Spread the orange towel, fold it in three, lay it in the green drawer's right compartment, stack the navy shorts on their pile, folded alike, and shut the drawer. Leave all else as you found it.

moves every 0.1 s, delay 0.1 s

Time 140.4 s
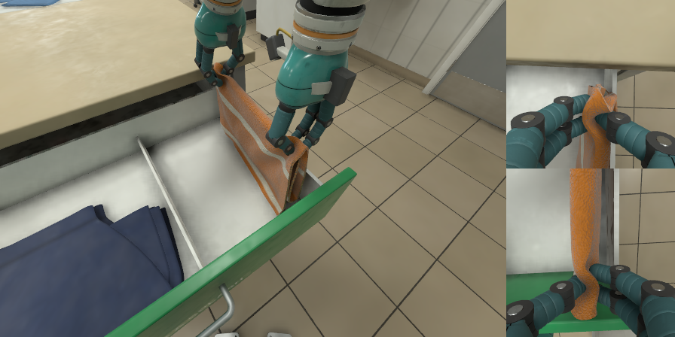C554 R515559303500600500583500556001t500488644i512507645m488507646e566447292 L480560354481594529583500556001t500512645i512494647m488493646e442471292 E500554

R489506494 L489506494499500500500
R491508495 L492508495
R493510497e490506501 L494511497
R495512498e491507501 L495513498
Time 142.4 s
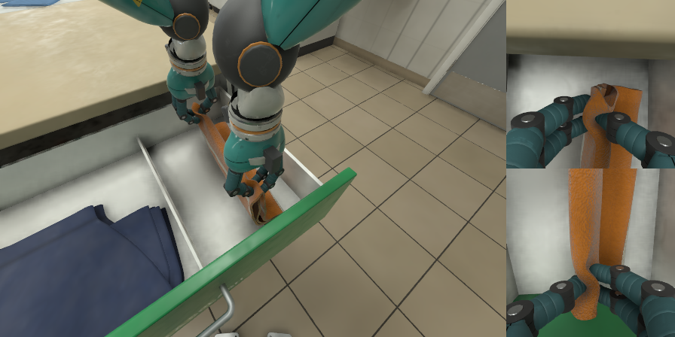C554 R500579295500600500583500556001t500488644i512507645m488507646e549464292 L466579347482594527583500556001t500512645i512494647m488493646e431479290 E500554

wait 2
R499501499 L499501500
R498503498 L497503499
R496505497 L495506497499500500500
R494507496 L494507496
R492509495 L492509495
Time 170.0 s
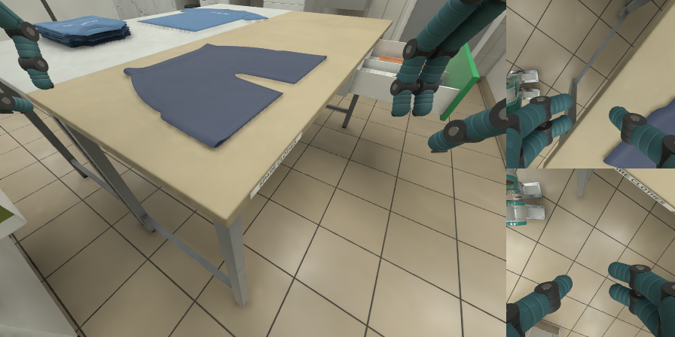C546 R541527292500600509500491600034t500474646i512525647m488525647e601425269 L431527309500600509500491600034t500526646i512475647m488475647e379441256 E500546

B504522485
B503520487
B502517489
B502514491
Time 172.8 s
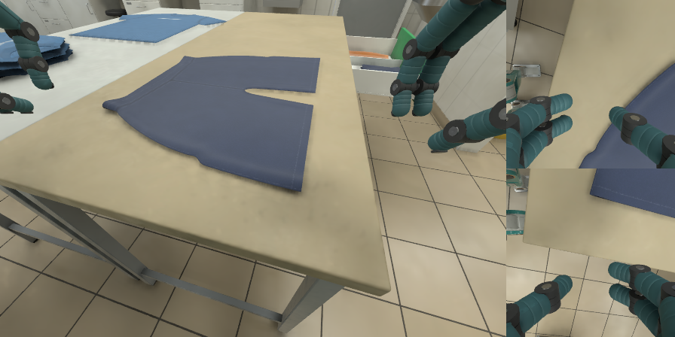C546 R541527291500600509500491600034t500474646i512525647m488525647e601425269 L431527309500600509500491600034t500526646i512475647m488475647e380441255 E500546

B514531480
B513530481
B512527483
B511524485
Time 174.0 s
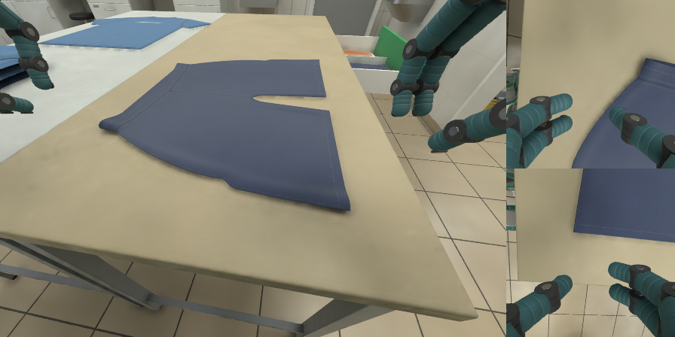C546 R541527292500600509500491600034t500474646i512525647m488525647e600425269 L431527309500600509500491600034t500526646i512475647m488475647e378441257 E500546

hold
hold
hold
B502500500
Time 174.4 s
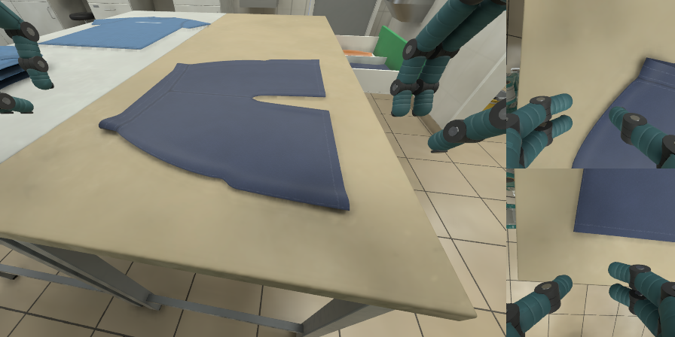C546 R541527292500600509500491600034t500474646i512525647m488525647e600425269 L431527309500600509500491600034t500526646i512475647m488475647e378441257 E500546

B505500500
B508501500
B509501500
B508501501
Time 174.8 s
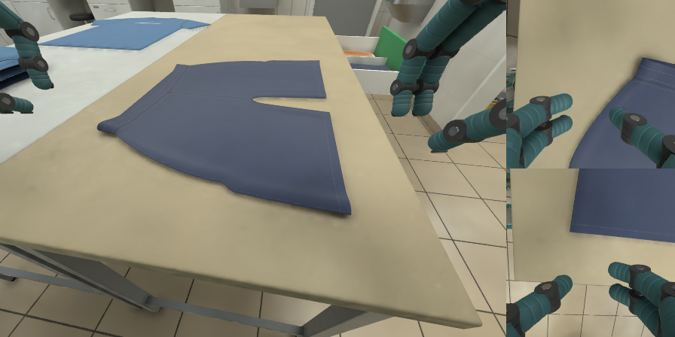C546 R541527292500600509500491600034t500474646i512525647m488525647e600425269 L431527309500600509500491600034t500526646i512475647m488475647e378441257 E500546

B507501501
B505501500
hold
hold
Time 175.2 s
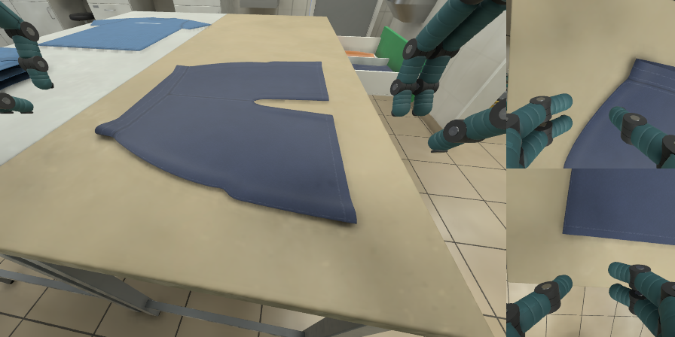C546 R541527292500600509500491600034t500474646i512525647m488525647e600425269 L431527309500600509500491600034t500526646i512475647m488475647e378441257 E500546

hold
hold
hold
hold
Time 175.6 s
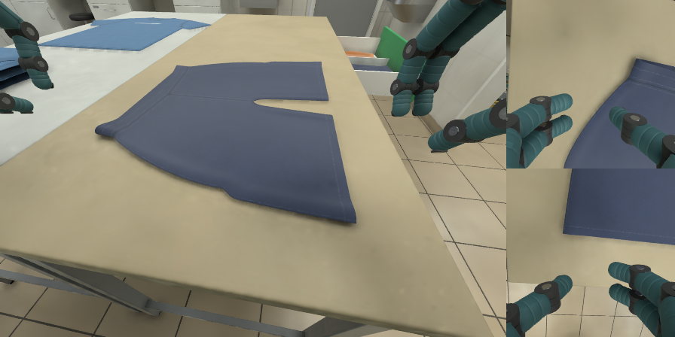C546 R541527292500600509500491600034t500474646i512525647m488525647e600425269 L431527309500600509500491600034t500526646i512475647m488475647e378441257 E500546

hold
hold
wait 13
R498503500500501500500t500502500i500498500m500499500 L499503503t500499500i500501500m500501500
R496506499500502500500t500506498i500496499m500496499 L499506507500501500500
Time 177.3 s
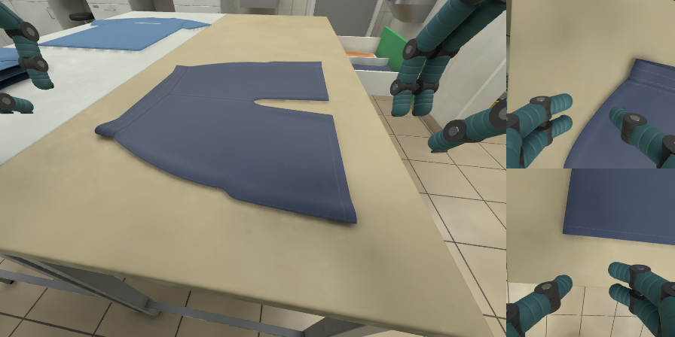C546 R541527292500600509500491600034t500474646i512525647m488525647e600425269 L431527309500600509500491600034t500526646i512475647m488475647e378441257 E500546

R493509499501503500500t500503500i500498500m500499500 L498509511501502500500
R491512498501504500500t500499500m500499500 L498512514502503500500
R489516497501505500500t500498501 L496516518502504500500
R487519497501506500500i500501500 L496519522501504500500
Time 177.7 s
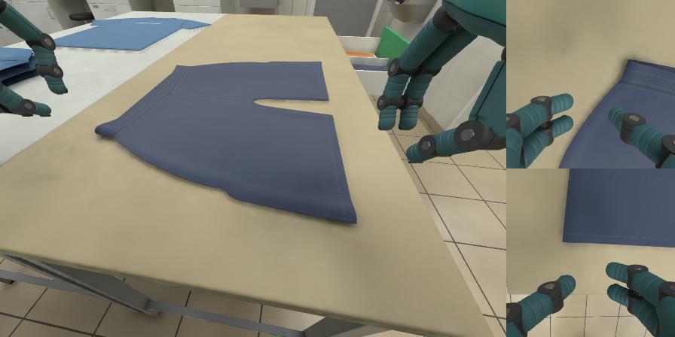C546 R538531291500600510505490599029t500476645i512523647m488523646e596427272 L430531314501599511503489599032t500525646i512476646m488476647e379443260 E500546

R485520497501506500500 L496520524502504500500
R485520497502506500500 L496520525502505500500
R485520497502507500500 L495520524502505500500
R486520497501507500500e479514513 L496519523502504500500
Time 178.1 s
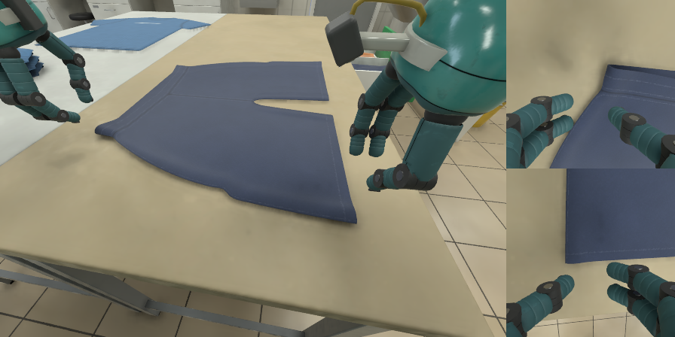C546 R531541289502599512516488598031t500476646i512523647m488523646e586434281 L428541326502599513511487599032t500525646i512476646m488476647e384450266 E500546

R488517497501505500500 L496517520502503500500
R490513498501504500500 L497513516502503500500
R493510498501503500500 L498510511
R495507499501502500500 L499506508501501500500
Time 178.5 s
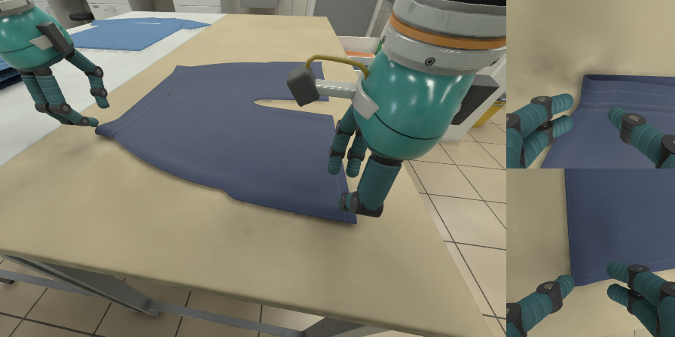C546 R527547288503599513522487597031t500476646i512523647m488523646e581439284 L427547333502599514515485598032t500525646i512476646m488476647e386454269 E500546

L499503504501501500500
hold
hold
hold
hold
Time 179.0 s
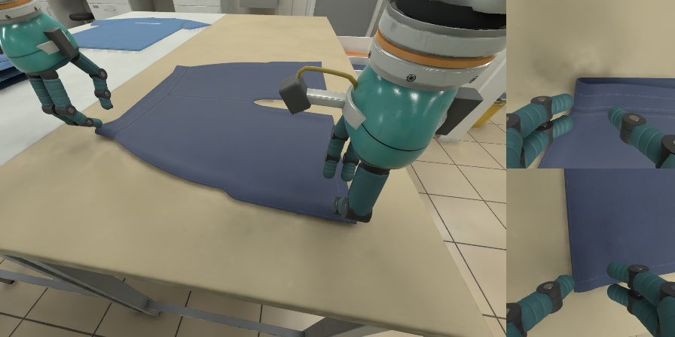C546 R526548288503599514523486596031t500476646i512523647m488523646e579440285 L426548334503599515516484597032t500525646i512476646m488476647e387456270 E500546

L501500500
hold
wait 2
R501502499 L500501500
R501504499499500500500 L500503500499500500500
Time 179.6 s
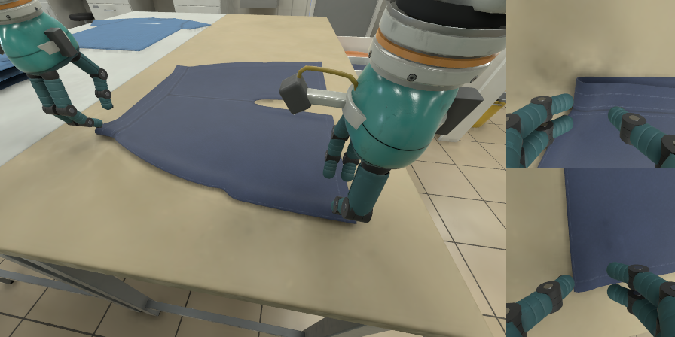C546 R526548288503599514523486596031t500476646i512523647m488523646e579440285 L427548334503599515516484597032t500525646i512476646m488476647e387456270 E500546

R502506498 L500507499
R502508498 L499509499498500500500
R502511498499500500500 L499511499498500501500
R501513498 L499512500
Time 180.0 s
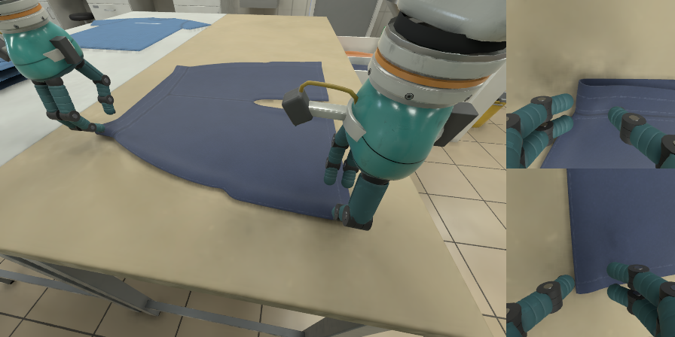C546 R527551287503599513523487596031t500476646i512523647m488523646e579442285 L427551334502599513516487598032t500525646i512476646m488476647e388457271 E500546

R501512499 L500512500499500500500
R500511500 L500511500
R500508500 L500508500
R500506500 L500506500
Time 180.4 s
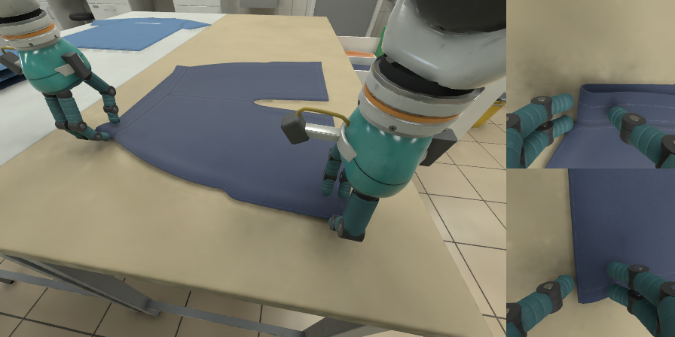C546 R527557287503599512523488596031t500476646i512523647m488523646e579447286 L427556334502599512516488598032t500525646i512476646m488476647e389460272 E500546

hold
L500501500
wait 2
R501501501t500505500i500495500m500496500 L500500501t500495500i500505500m500505500
hold
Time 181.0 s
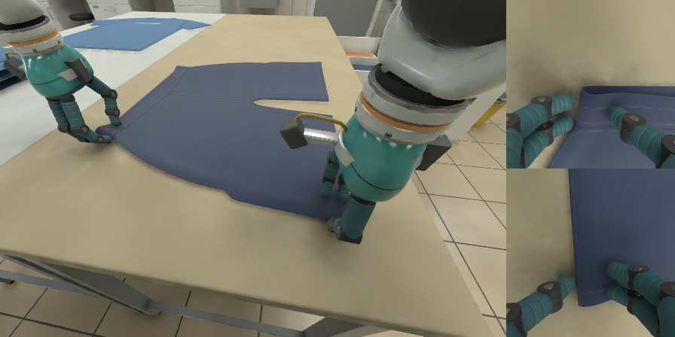C546 R527557287503599512523488596030t500476646i512523647m488523646e579448287 L427558334502599512516488598032t500525646i512476646m488476647e389461273 E500546

R501501502t500505500i500495500m500496500 L500500502t500495500i500505500m500505500
Rt500505500i500495500m500496500 L500500502t500495500i500505500m500505500
R500500502t500505500i500495500m500496500 Lt500495500i500505500m500505500
Rt500505500i500495500m500496500 L500500501t500495500i500505500m500505500
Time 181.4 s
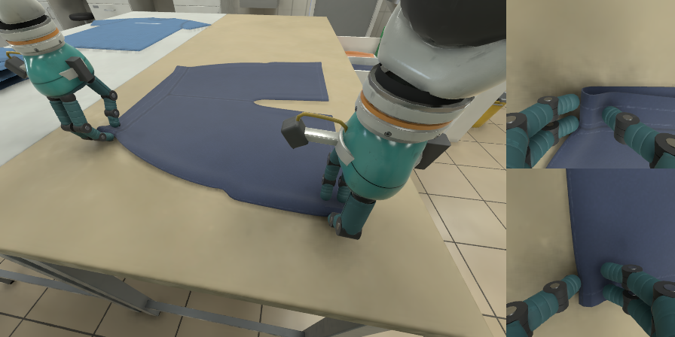C546 R527558288503599512523488596018t500483646i512517647m488518646e579448287 L427558335502599512516488598020t500519646i512482647m488482647e390462273 E500546

R500500501t500505500i500495500m500496500 L500500502t500495500i500505500m500506500
R500500501t500505500i500495500m500496500 L501500502t500495500i500505500m500506500
R501501502t500505500i500495500m500496500 Lt500494500i500505500m500506500
Rt500505500i500495500m500496500 L500500502t500494500i500505500m500506500
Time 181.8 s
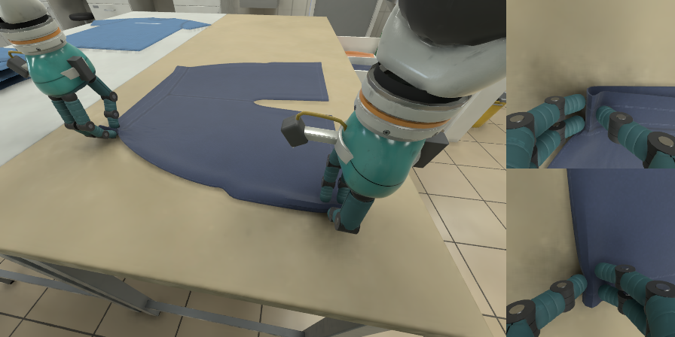C546 R527558288503599512523488596007t500489646i512511647m488514646e579448287 L427558335502599512516488598008t500513646i512488647m488488647e390462273 E500546

R500500501t500505500i500495500m500496500 Lt500494500i500505500m500506500
R500500501t500505500i500494500m500495500 L500501502t500494500i500505500m500507500
R500500502t500506500i500494500m500495500e499497500 Lt500493499i500506500m500507499
Rt500507499i500493499m500495500e499498500 L500501501t500497499i500507500m500508499
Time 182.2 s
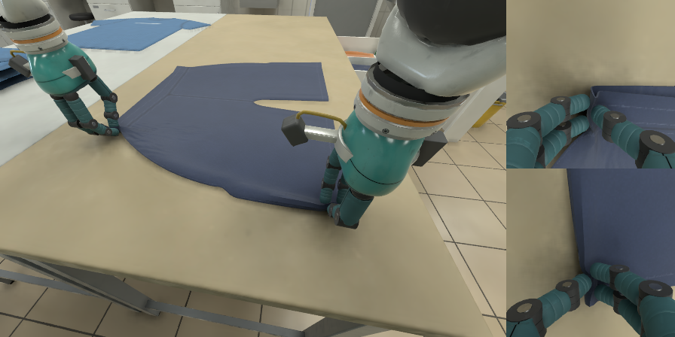C546 R527558289503599512523488596000t500492647i512507647m488510647e579448287 L427558336502599512516488598000t500509647i512491648m488492648e390462274 E500546

R500501501t500503499i500493499m500494500 Li500508499m500504499
Rt500502498i500497498m500493499 Lt500491496i500507497m500507497
Ri500497498m500492499 Lt500481491i500513493m500514493
Rt500509496i500493497m500494497 Lt500473485i500519489m500521489
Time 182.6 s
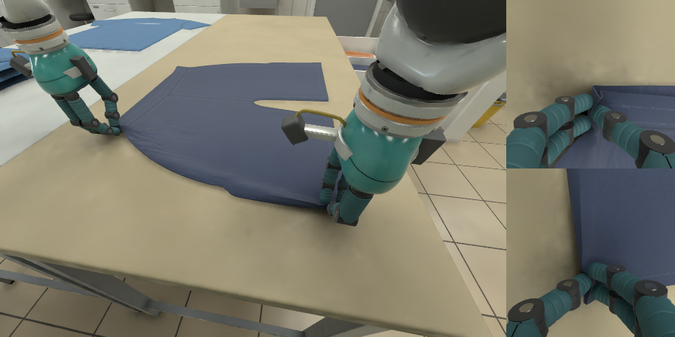C546 R528558289503599512523487596000t500492647i512505648m488507648e579448287 L427558336502599512516488598000t500509647i512494648m488494648e391462274 E500546

Rt500518492i500486494m500488494 Lt500471483i500521488m500522488
R500500499t500526486i500480490m500482490
R500498500t500528484i500478489m500480489 L499499500
R500496500501500500500 L499498500501500500500e500495500
R500494500t500526484 L500496500
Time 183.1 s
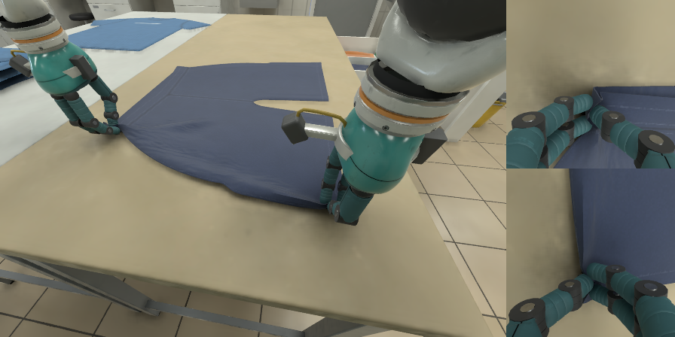C546 R527557289503599512523487596000t500494646i512504647m488506647e579447287 L427557336502599512516488598000t500508646i512494648m488495648e390462274 E500546

R500491499502500500500 L500494499502500500500
R500488499502499500500 L499494498502500500500
R500487499502499500500 L499493498502500500500
R500487499502499500500 L500492498502500499500
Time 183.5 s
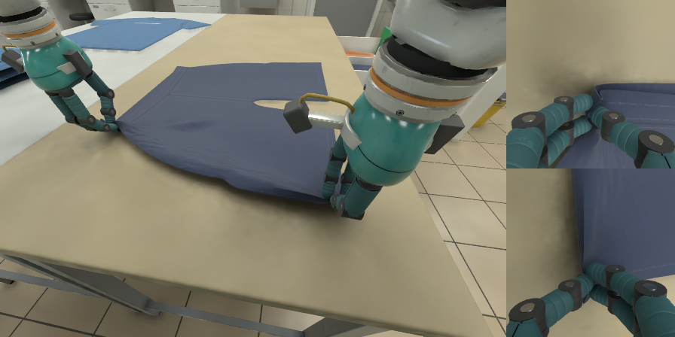C546 R527553289503599515522485596000t500494646i512504647m488506647e580445286 L427555336502599515516485598000t500508646i512494648m488495648e389460273 E500546

R500487499502499500500e500487497 L500492498503500499500
R500487499502499500500 L500493499
R500488499502500499500 L500494498502500500500
R500490499502500499500 L500494498
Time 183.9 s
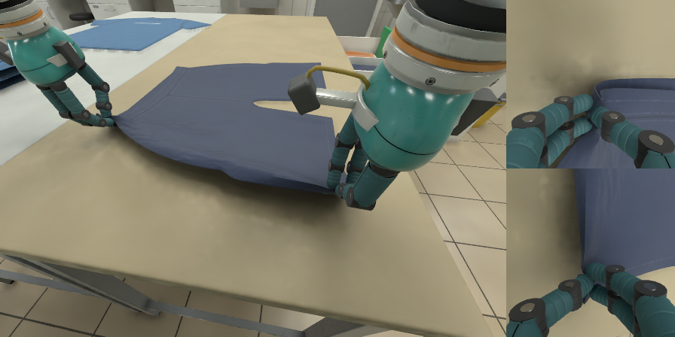C546 R527547289503598519521481596000t500494646i512504647m488505647e580439284 L427551335503598519516481597000t500508646i512494648m488495648e387457270 E500546

R500492499 L500495499501500500500
R500494500501500500500 L500497500501500500500
R500496500 L500498500
hold
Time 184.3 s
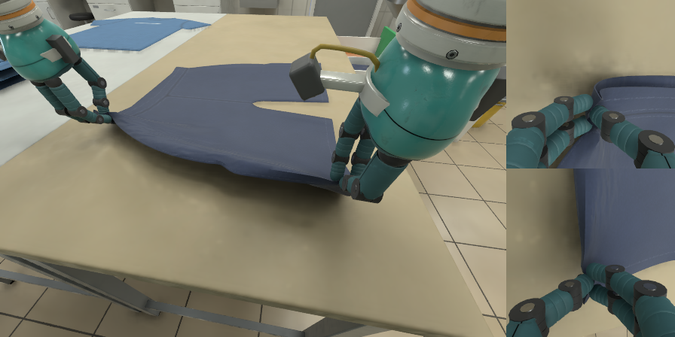C546 R527544289504598520521479596000t500494646i512504647m488505647e580437284 L427550335503598520516480597000t500508646i512494648m488495648e386456270 E500546

hold
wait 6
R500498499 L500499498
R500496498499499501500 L499498497
R500493497498499501500 L499497496
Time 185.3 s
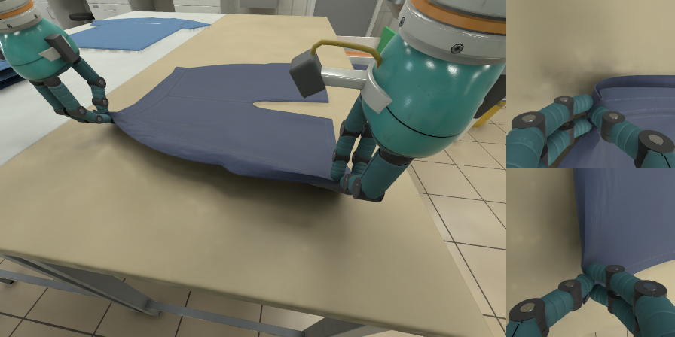C546 R527543288504598520521480596000t500494646i512504647m488505647e580437283 L427549334503598520516480597000t500508646i512494648m488495648e386456269 E500546

R499491496497499500500 L499497495
R499489496496499500500 L499496493
R499487495495499501500 L498495492499500500500
R500485494494499501500 L498494491
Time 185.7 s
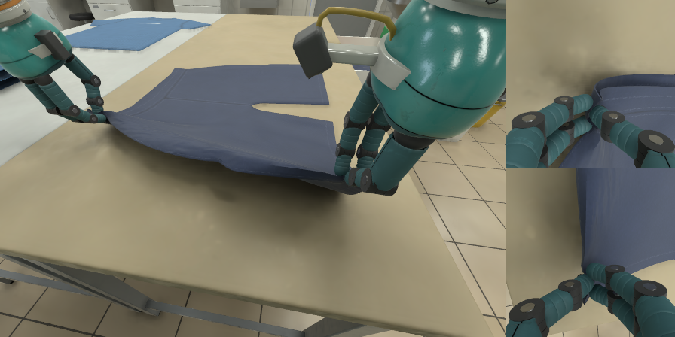C546 R527539287502599515520485597000t500494646i512504647m488505647e582434282 L426548332503598520516480597000t500508646i512494648m488495648e385454268 E500546

R500485494494499501500 L499493490
R499485494495499501500 L499493489
R499485494495499501500e504489494 L498493489499500500500
R499484494494499500500 L498493489
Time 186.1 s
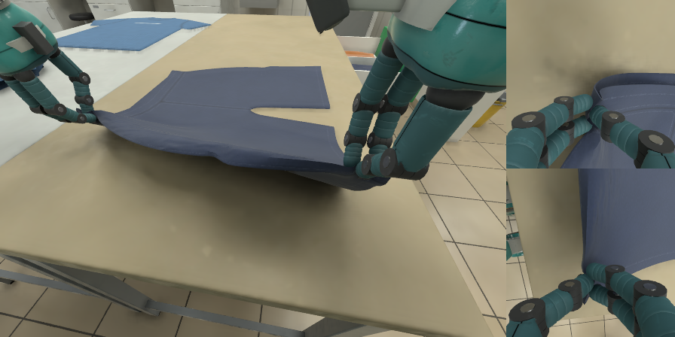C546 R526532283500600506518494598000t500494646i512504647m488505647e586428278 L426544327503598519516481597000t500508646i512494648m488495648e381451264 E500546

R499485494494499500500 L498494488499500500500
R499484494495499501500 L498492489
R500485494495499501500 L498493488499500500500
R499485494494499501500 L498493487
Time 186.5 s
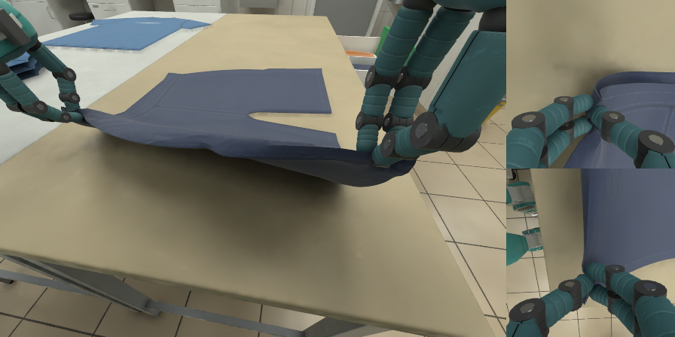C546 R526525281499600499517501599000t500494646i512504647m488505647e588425276 L425541322503598518516482597000t500508646i512494648m488495648e379449262 E500546

R499484494494499501500 L498492487499500500500e496491492
R499484494495500501500 L498492487499500500500
R500485494495500500500 L498492487498500500500
R499485493495500500500 L498493485
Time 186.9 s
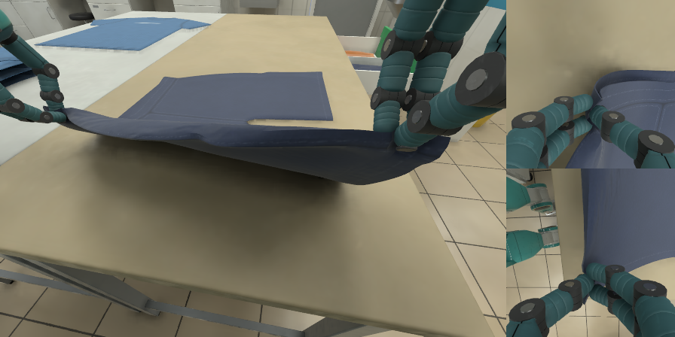C546 R526519278498600491516509598000t500494646i512504647m488505647e591424274 L424538317503599517516483597000t500508646i512494648m488495648e377446258 E500546

R499484493495500501500 L497491485498500500500
R499483493495500501500 L497491485
R499484494495500501500 L497492484498500501500
R499484494496500501500 L498491484
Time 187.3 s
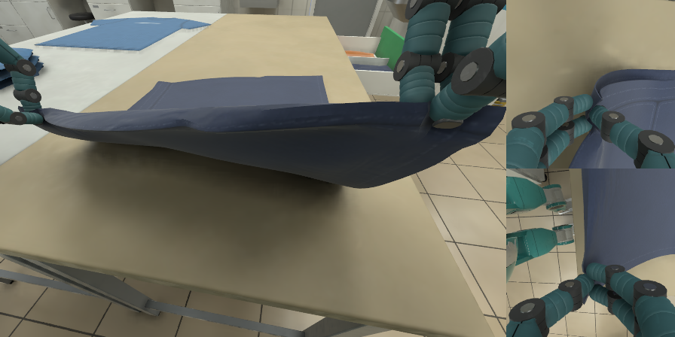C546 R525512275497599484516517597000t500494646i512504647m488505647e593422272 L423535310503599514516485598000t500508646i512494648m488495648e374444253 E500546

R499484494496500500500 L497491484498500500500
R499484493495500500500 L497491483
R499485494495500501500e502495495 L497491483498500500500
R499486495496500501500 L498492485
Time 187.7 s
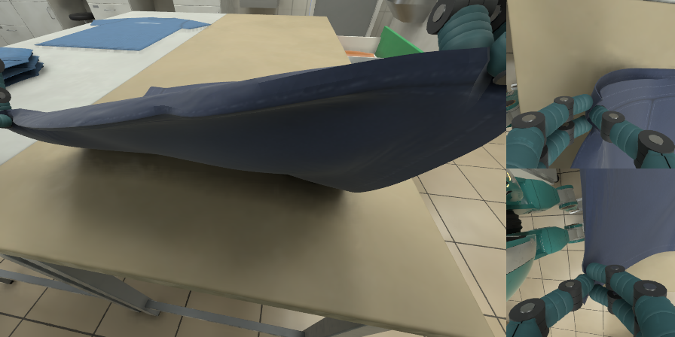C546 R525505272496597477516523596000t500494646i512504647m488505647e594421270 L422531303502599512516488598000t500508646i512494648m488495648e372442248 E500546

R499489495497500501500 L499494488
R500493496497500500500 L499496491499500500500
R500494498 L499496494
hold
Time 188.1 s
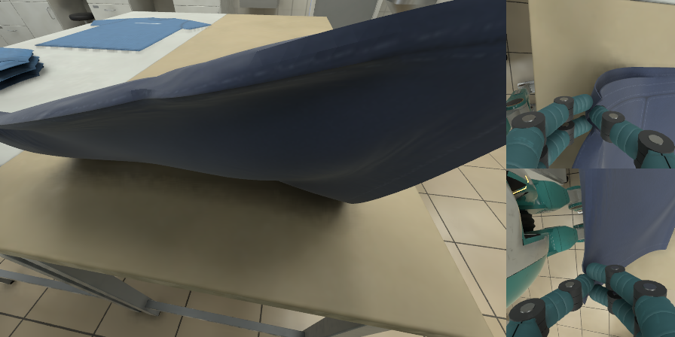C546 R524501270496596473516527595000t500495646i512504647m488505647e595420269 L421528298502599511516489598000t500508646i512494648m488495648e370441243 E500546

hold
hold
hold
hold
hold
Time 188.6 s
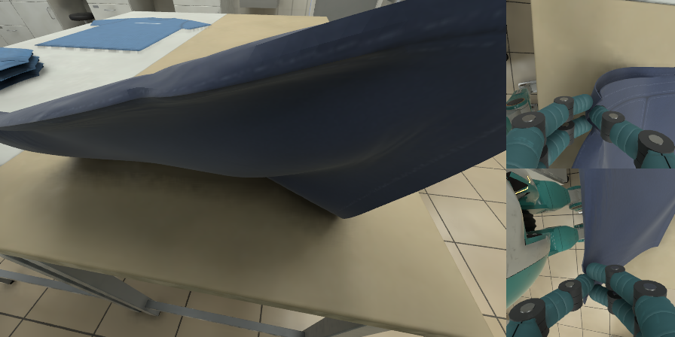C546 R524500270496596473516527595000t500495646i512504647m488505647e595419268 L421528297502599510516489598000t500508646i512494648m488495648e369441243 E500546

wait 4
R500497499 L499498498
R500495499499500500500 L499496496499500501500
R500492497 L499493493
R500490496498500501500 L498491490498500500500
R499488496 L498490489498500500500
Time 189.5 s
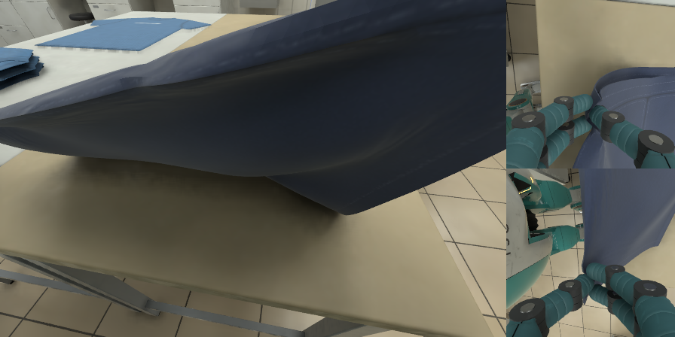C546 R524498270496596472516528595000t500495646i512504647m488505647e595419268 L421527296501600510516490598000t500508646i512494648m488495648e369440242 E500546

R499489496498500500500 L498491490
R500491497 L498493492499500500500
R500494498 L499495495499500500500
hold
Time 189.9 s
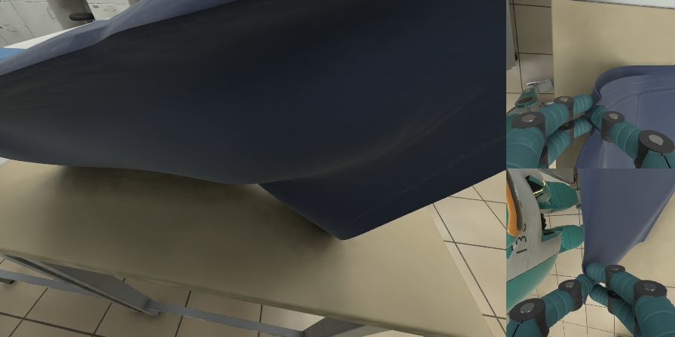C546 R524494268495595470516531594000t500495646i512504647m488505647e596418267 L420523291502600508516492598000t500508646i512494648m488495648e368439237 E500546

hold
hold
R500499503 L500499502
R501498507501500500500 L500498505499500500500
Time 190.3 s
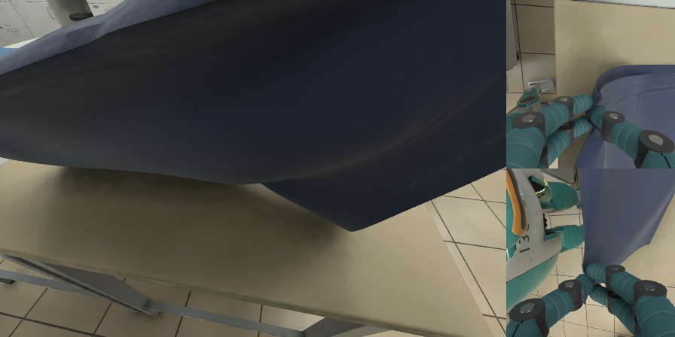C546 R524493268495595470516531594000t500495646i512504647m488505647e596417266 L420522291501600507516493598000t500508646i512494648m488495648e368439237 E500546

R502498511502500500500 L501498508
R503497514503500500500 L502497510498500501500
R503496518504500499500 L502496513498500501500
R504495522504500499500e498496499 L502495516498500500500
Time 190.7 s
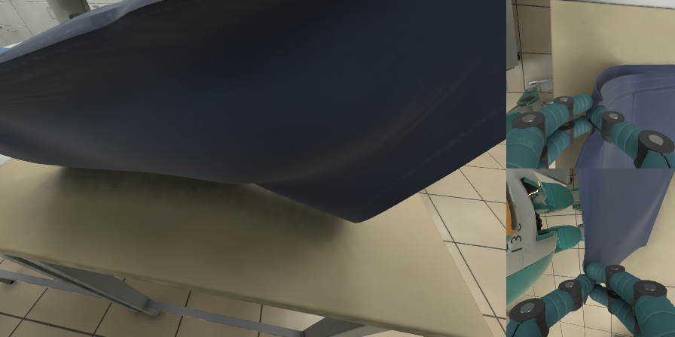C546 R525492272495596472516528595000t500495646i512504647m488505647e596418266 L420521294501600505516495599000t500508646i512494648m488495648e369439240 E500546

R504495523504500499500 L502495517498500500500e509496515
R504495522505500499500 L503495517498500501500
R503495519505500500500 L502495515499500501500
R503497515503500500500 L502497511498500500500
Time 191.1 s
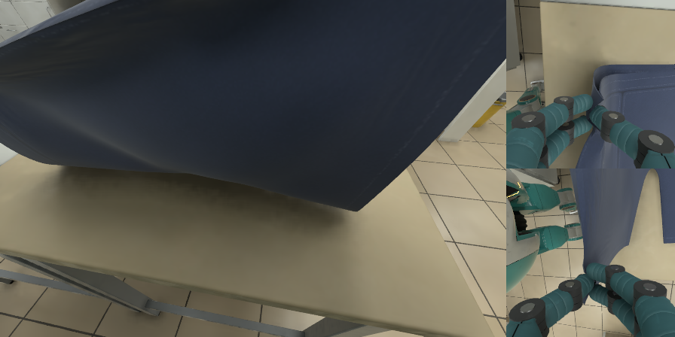C546 R526490282497598479516522596000t500494646i512504647m488505647e595416266 L421519301500600502516498599000t500507646i512494648m488495648e373438247 E500546

R502498511502500499500 L501497508
R501498508502500499500 L500498506
R500499504 L500499503
hold
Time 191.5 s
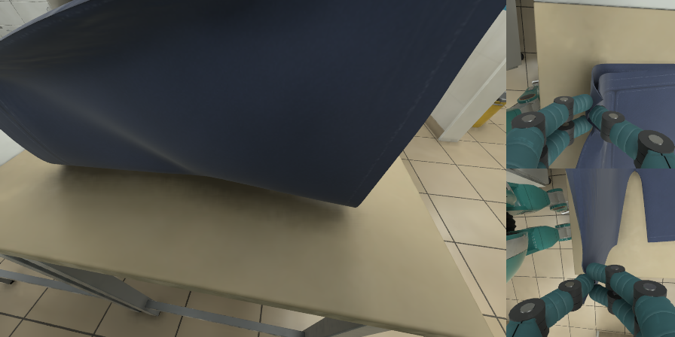C546 R527489287497598482516518597000t500494646i512504647m488505647e595417266 L422518305500600500516500599000t500507646i512494648m488495648e374438250 E500546

L500500500
hold
hold
hold
